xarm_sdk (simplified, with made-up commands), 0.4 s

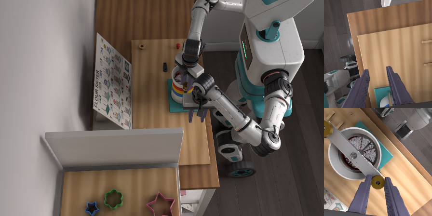R 415 124 228, 0 0 -100, -61 79 0, 28. L 395 323 270, -1 0 -100, 100 -1 -1, 38. Base. Camera 602 1020 1569, -5 -50 -86, -100 5 2
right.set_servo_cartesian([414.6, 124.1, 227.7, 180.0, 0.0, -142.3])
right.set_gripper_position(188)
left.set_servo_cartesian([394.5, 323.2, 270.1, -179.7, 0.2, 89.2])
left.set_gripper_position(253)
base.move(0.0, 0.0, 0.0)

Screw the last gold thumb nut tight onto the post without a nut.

right.set_servo_cartesian([414.6, 124.1, 227.7, 180.0, 0.0, -191.1])
right.set_gripper_position(0)
left.set_servo_cartesian([394.4, 323.4, 270.2, -179.7, 0.2, 89.2])
base.move(-0.1, 0.0, 0.0)
